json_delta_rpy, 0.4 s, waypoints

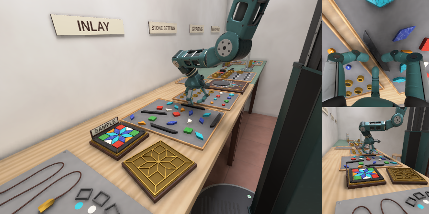R 275 -231 25, 0 0 -100, 98 20 0, 33, tips 0 -25 136, 21 12 136, -22 12 137. Base. Camera 226 534 352, 27 -87 -41, -96 -27 -5

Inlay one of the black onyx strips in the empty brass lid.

{"arm": {"position": {"x": 0.8, "y": 1.1, "z": -14.9}, "thumb": {"thumb_x": 0.0, "thumb_y": -0.4, "thumb_z": 0.0}, "index": {"index_x": 0.0, "index_y": 0.6, "index_z": 0.1}, "middle": {"middle_x": -0.3, "middle_y": 0.0, "middle_z": 0.1}}, "base": {"forward": -0.2, "left": 0.0, "turn_left": 0.0}}
